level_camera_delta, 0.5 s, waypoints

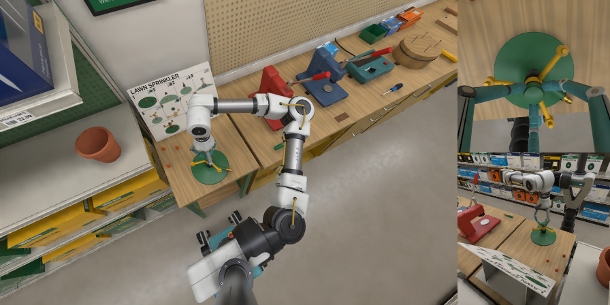R -100 785 337, 0 100 0, 99 0 -14, 26, tips 0 -19 198, 18 9 199, -17 10 199. Camera 906, 0 91 42, 100 0 0

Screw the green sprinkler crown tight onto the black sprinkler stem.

R500499500500637500485t500507498i487497496m510493496
